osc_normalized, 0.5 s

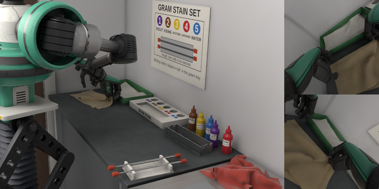R 521 121 878, 14 -2 -99, 99 10 14, 0, tips 18 49 120, 24 60 125, 4 53 124, -12 52 122, -27 54 109. L 543 297 901, -1 0 -100, -98 18 1, 42, tips 15 -19 124, 21 -75 126, 4 -75 125, -13 -76 122, -28 -78 109. Base. Camera -574 -1107 1422, 70 65 -31, 69 -73 1

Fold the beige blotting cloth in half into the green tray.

[0.000, 0.000, 0.000, 0.000, 0.000, 0.000, 1.00, 0.000, 0.000, 0.000, 0.000, 0.000, 0.000, 0.000, 0.000, 0.000, 0.000, 0.000, 0.000, 0.000, 0.000, 0.000, 0.087, 0.000, -0.092, 0.014, 0.087, -0.046, 0.36, 0.000, -0.035, 0.003, 0.000, 0.028, -0.003, 0.000, 0.019, -0.001, 0.000, 0.031, -0.005, 0.006, 0.039, 0.000, 0.000, 0.000, 0.000]
